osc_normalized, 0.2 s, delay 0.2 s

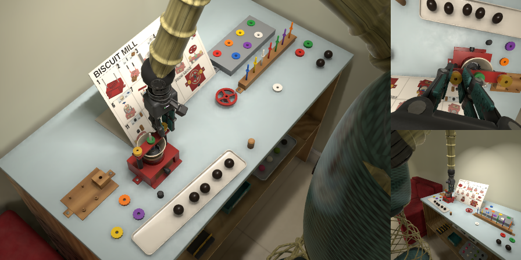R 671 -20 959, 0 1 -100, 28 96 1, 22. Base. Camera 146 552 2062, 33 -46 -83, -81 -58 0

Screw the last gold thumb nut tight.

[-0.002, 0.001, 0.001, -0.009, -0.005, 0.628, 0.40, 0.000, 0.000, 0.000]
